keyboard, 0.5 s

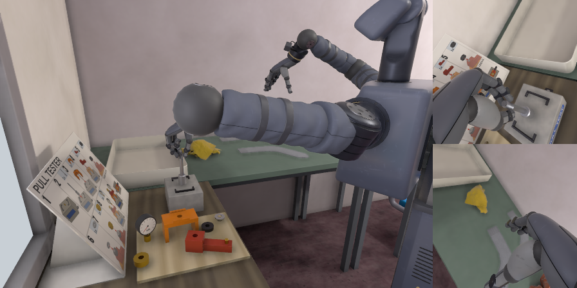R 260 139 1134, 0 100 0, -70 0 71, 96, tips 15 -12 123, 21 106 124, 4 106 125, -13 107 122, -28 104 102. L -121 312 831, 1 100 0, 93 -1 -37, 11, tips 15 -34 125, 24 -60 125, 6 -60 126, -10 -40 66, -21 -39 60. Base. Camera 505, 0 32 95, 100 1 0

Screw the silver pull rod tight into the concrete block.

L> d1 r1 w1 q38 x1
